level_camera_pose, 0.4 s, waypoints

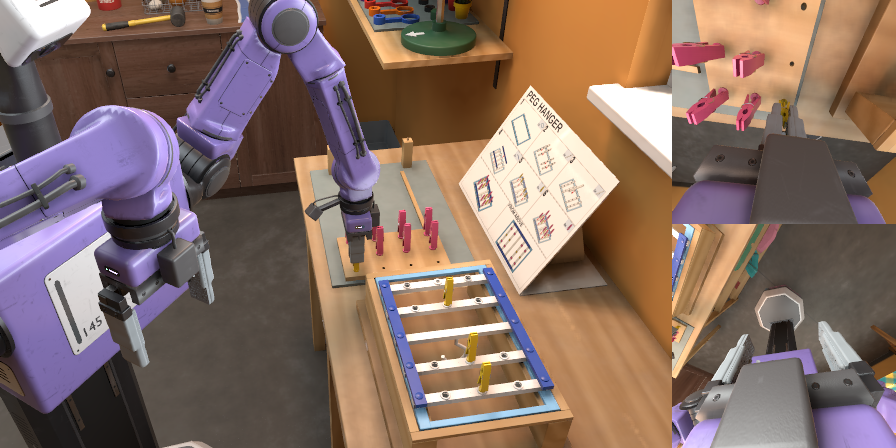R -191 486 477, 0 100 0, -51 0 -86, 94. L 23 843 1009, 0 100 0, 13 0 -99, 10. Base. Camera 910, -1 60 80, 100 2 0
R452622369500600500449500414094 L506711502500600500513500401010 B500500500

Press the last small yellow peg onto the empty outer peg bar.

L510691497500600500514500401000
